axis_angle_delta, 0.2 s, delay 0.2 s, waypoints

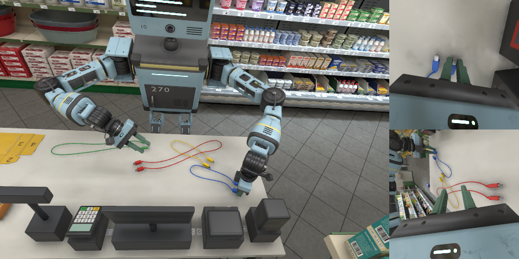R 466 -88 1007, 13 78 -61, 36 -61 -71, 33. L 589 331 876, 0 0 -100, 93 -37 0, 13. Base. Camera 1047 46 1665, -73 8 -68, 3 100 9

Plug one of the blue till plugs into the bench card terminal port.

right position: 0.0 0.0 0.1; rotation: -0.87 0.41 0.29 0.3
left position: -1.2 -4.0 4.6; rotation: -0.37 -0.67 -0.64 7.6; gripper: 0.0
base: 0.0 0.0 0.0
